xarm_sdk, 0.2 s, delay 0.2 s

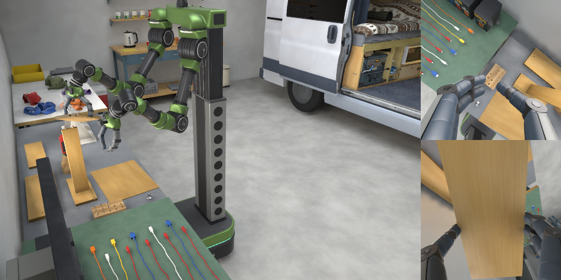R 662 98 443, 7 42 -90, -88 46 14, 103, tips 0 -59 146, 12 60 147, -12 60 147. L 595 385 379, 32 15 -94, 54 -84 5, 18, tips 0 18 145, 12 -17 147, -12 -17 147. Base. Camera 826 1773 1045, -43 -79 -43, -88 48 -1
right.set_servo_cartesian([661.7, 97.8, 443.5, 171.0, 24.0, -121.1])
right.set_gripper_position(692)
right.move_thumb(0.0, -59.3, 145.5)
right.move_index(11.5, 60.4, 146.8)
right.move_middle(-11.5, 60.5, 146.6)
left.set_servo_cartesian([595.0, 384.5, 378.7, 177.2, -20.3, 34.0])
left.set_gripper_position(121)
left.move_thumb(0.0, 18.1, 145.3)
left.move_index(11.5, -17.1, 146.5)
left.move_middle(-11.5, -16.9, 146.7)
base.move(0.0, 0.0, 0.0)

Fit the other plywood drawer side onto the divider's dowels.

right.set_servo_cartesian([683.0, 91.2, 441.4, 178.2, 9.8, -100.4])
right.set_gripper_position(594)
right.move_thumb(0.0, -6.2, 137.3)
right.move_index(11.5, 14.3, 142.9)
right.move_middle(-11.5, 15.0, 143.2)
left.set_servo_cartesian([594.9, 384.5, 378.7, 177.2, -20.3, 34.0])
left.set_gripper_position(124)
left.move_thumb(0.0, 18.1, 145.1)
left.move_index(11.5, -17.2, 146.5)
left.move_middle(-11.5, -17.0, 146.7)
